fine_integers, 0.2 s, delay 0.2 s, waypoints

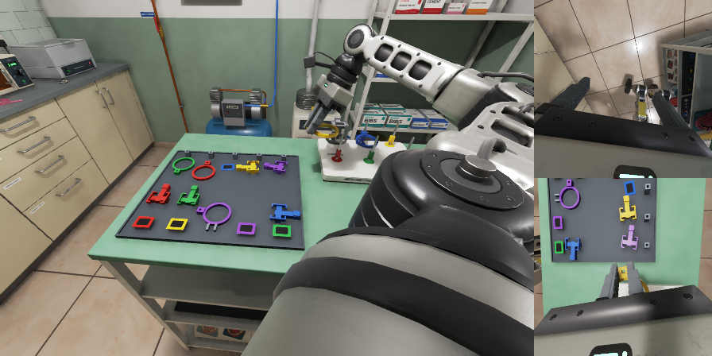R 295 -565 1020, 32 29 -90, 67 -74 0, 15. L 420 358 1069, 0 0 -100, 0 -100 0, 110. Base. Head -55 40. Camera 89 -70 1280, 44 -63 -64, -82 -57 0
29538,-56510,101971,-27180,-10550,-6169,1497,42009,35807,106868,31403,-1,15,11000,0,0,0,-9585,6953

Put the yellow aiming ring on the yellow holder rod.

26616,-61808,103128,-29395,-5304,-6692,0,42018,35808,106868,31404,-1,17,11000,6,6,3,-9581,6953
